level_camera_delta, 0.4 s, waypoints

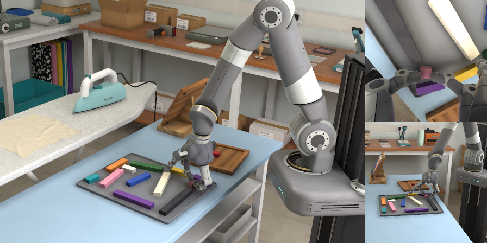R 80 891 1577, -8 99 12, -53 -14 84, 17, tips 0 -22 158, 30 112 167, 0 18 160, -30 112 167. Base. Camera 1698, 2 39 92, 100 -5 0

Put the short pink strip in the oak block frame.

R512460531500498500485t500502500i500498501m500498498r500498501 B500500500
